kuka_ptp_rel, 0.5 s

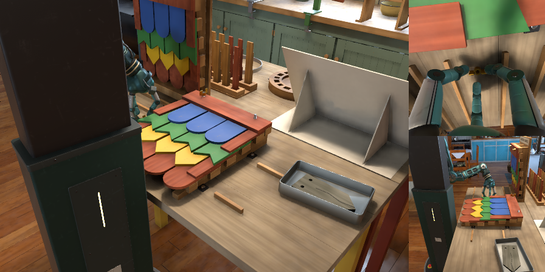R joints 57 2 101 -36 -85 -119, 213 -321 30, -1 0 -100, 51 86 0, 36, tips 0 -26 152, 23 13 153, -23 13 152. Torso joints 758. Base. Camera -787 204 633, 66 -53 -53, -62 -79 1

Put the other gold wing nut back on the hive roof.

PTP_REL {A1 0.02, A2 -0.25, A3 -2.19, A4 -0.16, A5 1.98, A6 1.41}
GRIP(31.0)
SET_thumb({thumb_x 0.0, thumb_y 4.5, thumb_z 0.0})
SET_index({index_x -4.7, index_y -3.4, index_z -0.1})
SET_middle({middle_x 4.8, middle_y -2.4, middle_z 0.0})
